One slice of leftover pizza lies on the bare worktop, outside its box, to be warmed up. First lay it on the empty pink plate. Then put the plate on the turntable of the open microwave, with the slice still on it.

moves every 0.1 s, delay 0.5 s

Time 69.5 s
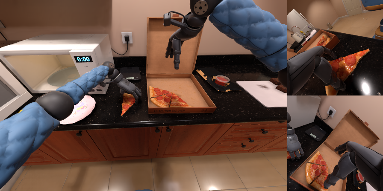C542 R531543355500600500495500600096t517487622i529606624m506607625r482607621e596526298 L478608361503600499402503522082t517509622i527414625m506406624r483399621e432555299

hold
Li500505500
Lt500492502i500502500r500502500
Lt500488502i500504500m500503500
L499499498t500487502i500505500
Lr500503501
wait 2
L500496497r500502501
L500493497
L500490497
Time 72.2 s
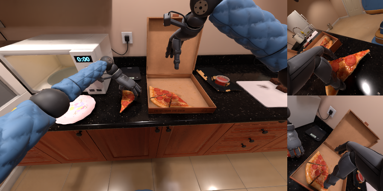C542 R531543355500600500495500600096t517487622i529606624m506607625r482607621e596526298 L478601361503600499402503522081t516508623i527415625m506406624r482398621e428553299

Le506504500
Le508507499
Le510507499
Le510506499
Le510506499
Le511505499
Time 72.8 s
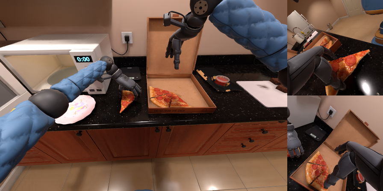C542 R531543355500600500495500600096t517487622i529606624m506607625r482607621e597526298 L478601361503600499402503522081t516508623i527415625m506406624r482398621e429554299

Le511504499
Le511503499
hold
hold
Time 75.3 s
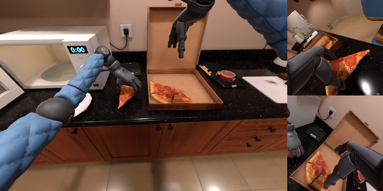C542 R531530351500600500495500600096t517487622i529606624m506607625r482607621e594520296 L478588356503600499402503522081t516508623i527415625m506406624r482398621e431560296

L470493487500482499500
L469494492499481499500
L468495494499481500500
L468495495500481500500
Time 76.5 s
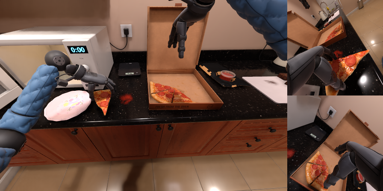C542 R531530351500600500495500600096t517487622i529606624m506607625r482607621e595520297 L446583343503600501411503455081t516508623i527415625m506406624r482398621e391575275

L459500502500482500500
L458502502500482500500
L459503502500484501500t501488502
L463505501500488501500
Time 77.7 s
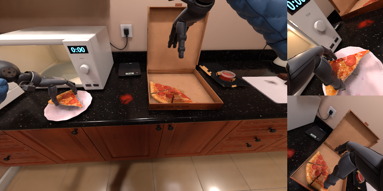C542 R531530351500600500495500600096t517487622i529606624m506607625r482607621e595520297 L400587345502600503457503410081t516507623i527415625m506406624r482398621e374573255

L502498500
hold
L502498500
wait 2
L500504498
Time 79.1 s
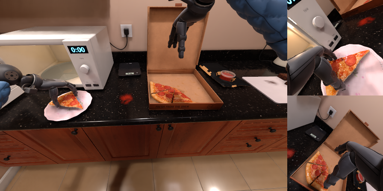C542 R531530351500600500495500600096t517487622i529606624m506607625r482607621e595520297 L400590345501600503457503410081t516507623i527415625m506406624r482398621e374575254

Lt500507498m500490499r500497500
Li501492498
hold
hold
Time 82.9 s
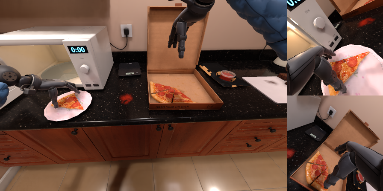C542 R531530351500600500495500600096t517487622i529606624m506607625r482607621e595520297 L399585343503600508456509411091t516506623i529398625m506397624r482397621e372574252

L495502462509503494500t500505499i500497499r500501500e508525458
L495507466509496494500t500492500i500505500m500504500
L496513475508490494500t501476499i499514501m500508499
L497517484506487494500t500505499i500500499m500500499
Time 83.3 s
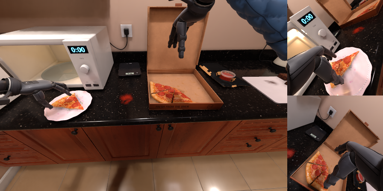C542 R531530351500600500495500600096t517487622i529606623m506607625r482607621e595520297 L397581330510598519446521418075t517496625i528406626m506403625r483403621e366575233

L499521492504487495500m500497500
L501524498503489496500
L502518501502493498500
L502507500i500499500
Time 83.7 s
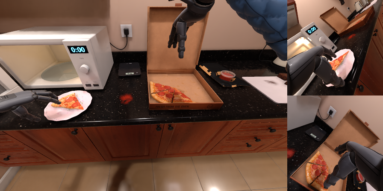C542 R531530351500600500495500600096t517487622i529606623m506607625r482607621e595520297 L395583316518593533448537423071t517494625i528407626m506405625r483404621e373587215

hold
hold
L501505499
L501511499
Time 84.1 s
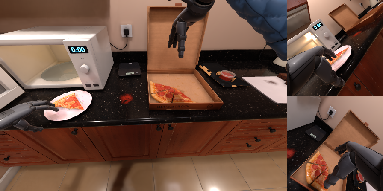C542 R531530351500600500495500600096t517487622i529606624m506607625r482607621e595520297 L394593314517589542466546418081t517502624i528405625m506404625r483404621e382597207

L500513499
L499511497501500499500
L498507493503500499500
L496504488505500498500
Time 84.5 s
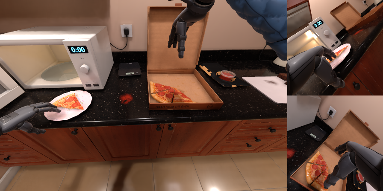C542 R531530351500600500495500600096t517487622i529606624m506607625r482607621e595520297 L395594314517589542466546418082t517502623i528404625m506404625r483404621e383597207

L494503484506500498500m500502500
L493504481507500497500i500503501
L492505478507500497500i500505501m500504500
L491506477508500496500r500502500
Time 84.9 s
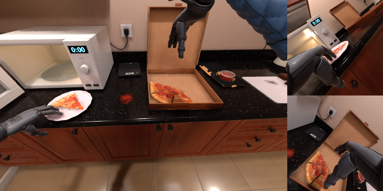C542 R531530351500600500495500600096t517487622i529606624m506607625r482607621e595520297 L394599313518588543466547418083t517502623i528403624m506403625r483404621e386600204

L491506478509500496500i499506501m500504500
L492505479508500497500m500504500
L492505480507500497500m500505500
L493505482507500497500i499507501r500503501
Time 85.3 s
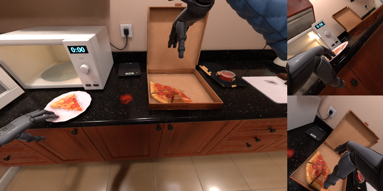C542 R531530351500600500495500600096t517487622i529606624m506607625r482607621e595520297 L392600307521582553469557424084t517502623i528401624m506402624r483403621e393603196

L496501491510502495500i499507501
L499496500514503493500i499506501m500505501r500503501
L499493507516504492500r500502500
L499491510517504492500t500496500i500501500m500504500r500502500
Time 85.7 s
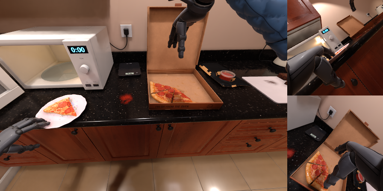C542 R531530351500600500495500600096t517487622i529606624m506607625r482607621e594520297 L388602298526572564472569434084t517503623i528402624m506402624r483403621e403606190

L499491512517503492500t500491500i500497499m500507499r501506499
L499492512516503492500t500487500m500511499r501511500
L499492513516504492500t500488500i500497500m500512500r501511500
L499493512516504493500t500488500m500512500r501512500
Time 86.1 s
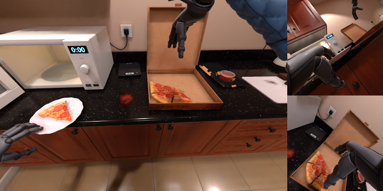C542 R531530351500600500495500600096t517487622i529606624m506607625r482607621e595520297 L387601297533558574477581447078t517503623i528408625m506407625r483406622e410611195

L500495507510502496500t500489500m500512500r501512500
Lt500491500m500511500r501512500
Lt500491500i500499500m500504500r501507500
Lt500495500m500501500r500502500
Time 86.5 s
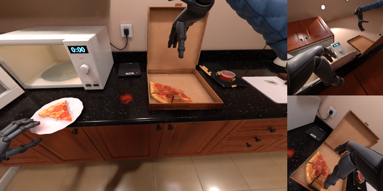C542 R531530351500600500495500600096t517487622i529606624m506607625r482607621e595520297 L387596304545530584487595473061t517490624i528405625m506419624r484416621e414615208

Lt501493498i499507500m500502499r499494500
Lt500501500i500501500m500502500r500503500
L500499499t500499501i500505500
Li499508500m500501501
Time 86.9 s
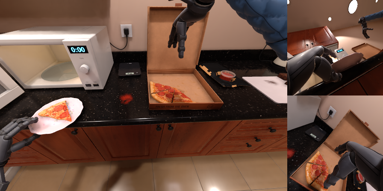C542 R531530351500600500495500600096t517487622i529606624m506607625r482607621e595520297 L386595306547521586490598482045t517479624i528405625m506432624r485429621e415616213

L500499500t500498500i499510499
Li499510499
Li499511500
Li499512500
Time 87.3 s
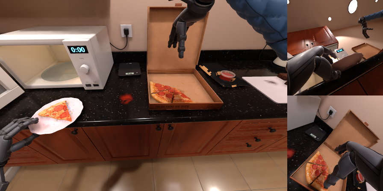C542 R531530351500600500495500600096t517487622i529606624m506607625r482607621e595520297 L386595306547521586490598482038t517474623i528407625m506433624r485430621e415616213

Li499512500
Lt501490498i500504500m500503499
Lt500501500i500498500m500500499
L503499499t500502500i500501500
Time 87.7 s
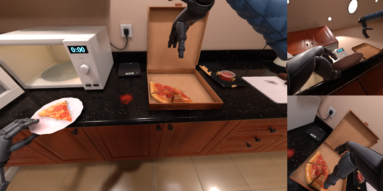C542 R531530351500600500495500600096t517487622i529606624m506607625r482607621e595520297 L386595306547521586490598482030t517473624i527419624m506434625r486433621e415616213

L507500500t499503501i500501500m500500501r500502500
L506500500t500497501i500505500m500503501r500506500
L503499500i500505500m500504500
Lt500495500i500505500m500506500r501506500
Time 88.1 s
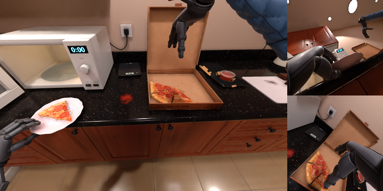C542 R531530351500600500495500600096t517487622i529606624m506607625r482607621e595520297 L386595306547521586490598482019t518468623i526431625m506435624r486433621e415616213

Lt500495500i500505500m500505500r501506500
Lt500495500i500505500m500505500r501506500
Lt500495500i500505500m500505500r501506500
Lt500499500i500505500m500505500r500505500
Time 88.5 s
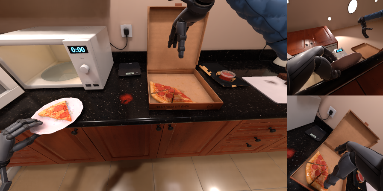C542 R531530351500600500495500600096t517487622i529606624m506607625r482607621e595520297 L388596306547521586490598482017t517469624i525434625m506437625r486438621e416617213

Li500505500m500505500r500501499
Li499505500r500501499
Li499506500m500501500
Lt501487496i500505498m500504498r500502499
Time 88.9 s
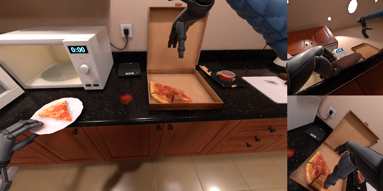C542 R531530351500600500495500600096t517487622i529606624m506607625r482607621e595520297 L388596306547521586490598482007t517465624i525439625m506443625r487444621e416617213

Lt503472488i499512493m500508495r500504498
Lt506460478i499519489m500513493r500506497
Lt506459477i498520489m500513493r501506497
hold
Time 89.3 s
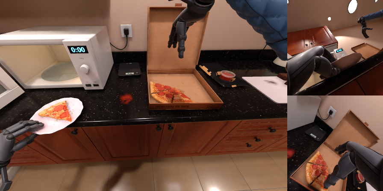C542 R531530351500600500495500600096t517487622i529606624m506607625r482607621e595520297 L388596306547521586490598482002t517465624i524446625m506447625r487446621e416617213

Lt507461478
L500497499505500497500
L500496499512500495500m500514492
L501494499515501495500
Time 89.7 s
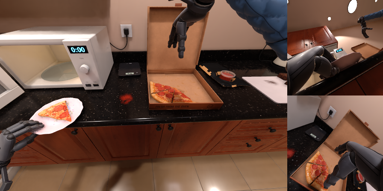C542 R531530351500600500495500600096t517487622i529606624m506607625r482607621e595520297 L388596306547521586489598482000t516462623i524448623m506447625r487446621e416617213

L501490499516501495500
L500485499512500496500
L500481499507500498500
L501476498504500499500
L501473499503500499500
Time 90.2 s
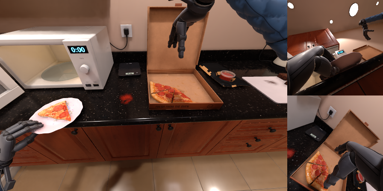C542 R531530351500600500495500600096t517487622i529606624m506607625r482607621e595520297 L388595306548509587494600493000t516461623i524447624m506447625r487446621e419618218

L501480499
L501491499
L501497499
hold
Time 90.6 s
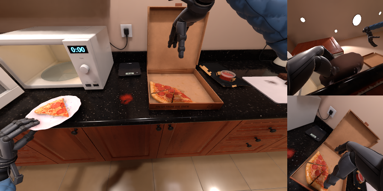C542 R531530351500600500495500600096t517487622i529606624m506607625r482607621e595520297 L388588306549495587498600507000t517461623i524446624m506448625r487447621e421618222

hold
L496491500502498500500
L489482501502494500500e494498501
L484475501502491500500e493497501
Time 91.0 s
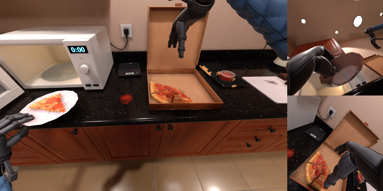C542 R531530351500600500495500600096t517487622i529606624m506607625r482607621e595520297 L388582306549494587499600508000t517461623i524446624m506448625r487447621e420618222

L482472501502490500500e494498505
L481470504502489501500e493498509
L480469508502488501500e492497512
L482470517502488501500e493496518
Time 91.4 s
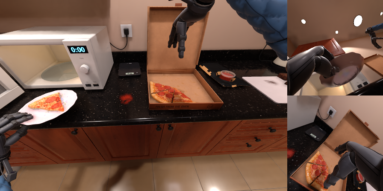C542 R531530351500600500495500600096t517487622i529606624m506607625r482607621e595520297 L386579307545493589498600509000t517461623i524446624m506448625r487447621e419617222

L485473527502488500500e494496525
L489479537502488500500e497495531
L493483543502489500500e501494535
L498486546501490500500e504492537
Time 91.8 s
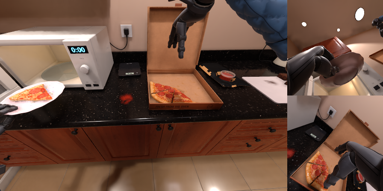C542 R531530351500600500495500600096t517487622i529606624m506607625r482607621e595520297 L375566310528493596494599509000t517461623i524446624m506448625r487447621e415616224

L500488547501490500500e506490538
L501490547502491500500e507488539
L501491548502492500500e506486540
L501492549501494500500e505483540
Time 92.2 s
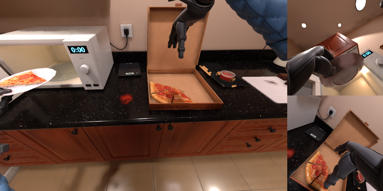C542 R531530351500600500495500600096t517487622i529606624m506607625r482607621e595520297 L370558327512492599493599509000t517461623i524446624m506448625r487447621e413614236

L501494548500494500500e505480540
L501496547500495500500e504477538
L501498546499497500500e501474536
L501500544499499500500e498472533
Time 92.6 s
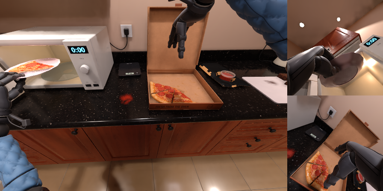C542 R531530351500600500495500600096t517487622i529606624m506607625r482607621e595520297 L369554349499492600492599508000t517461623i524446624m506448625r487447621e415609251

L500503542498499501500e495471531
L501506539498500501500e493470528
L501508536497500500500e490467525
L501510531496500500500e489468520
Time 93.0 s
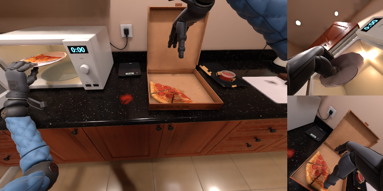C542 R531530351500600500495500600096t517487622i529606624m506607625r482607621e595520297 L368554367493493600492600506000t517461623i524446624m506448625r487447621e415600267

L501512526495500500500
L502514521494501500500
L502513516494501500500
L502511509494500500500t507463479i498522488m500515491
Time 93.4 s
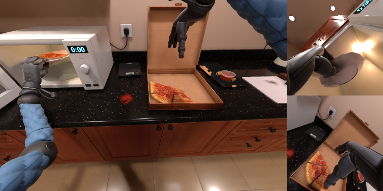C542 R531530351500600500495500600096t517487622i529606624m506607625r482607621e595520296 L367558385492498600492600501000t517461623i524446624m506448625r487447621e412588278

L502508502495500500500
L502506498496500500500
L502505497496500499500
L502505497496500499500
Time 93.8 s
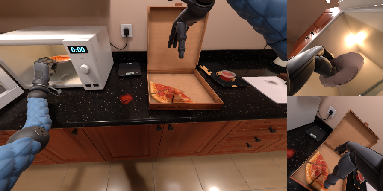C542 R531530351500600500495500600096t517487622i529606624m506607625r482607621e595520296 L366565395493508599493599491000t517461623i524446624m506448625r487447621e407577283

L502506497496500500500
L502507497495500499500
L502507497494499499500
L502509497492499498500
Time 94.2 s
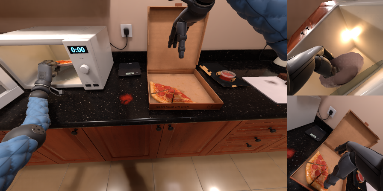C542 R531530351500600500495500600096t517487622i529606624m506607625r482607621e595520296 L366570397493517598494598483000t517461623i524446624m506448624r487447620e407578282

L502509497491499497500
L501509498490498496500
L501507499489498496500
L500503499492499497500
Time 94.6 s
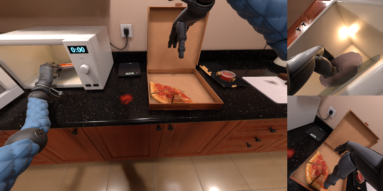C542 R531530351500600500495500600096t517487622i529606624m506607625r482607621e595520297 L366575397492527596496596472000t518461623i524446624m506448624r487448620e407581281

hold
hold
L501498499499500500500
hold
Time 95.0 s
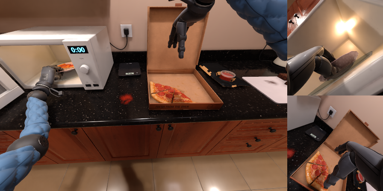C542 R531530351500600500495500600096t517487622i529606624m506607625r482607621e595520297 L366580397492542590501591458000t517462623i524447623m506448624r487449620e406585277

L501498498t506461478i498520490r500502499
L501498498
hold
hold
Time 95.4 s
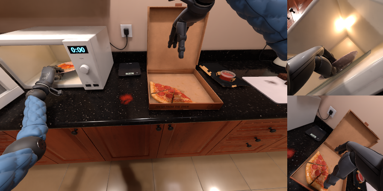C542 R531530351500600500495500600096t517487622i529606624m506607625r482607621e595520297 L366580397493544590501590456000t517462623i524448623m506448624r487449620e405585277

L501497498
L501496498
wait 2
L501497497t505465482i499518491m500513493
L501496497t502483494i499508497m500506497r500501500
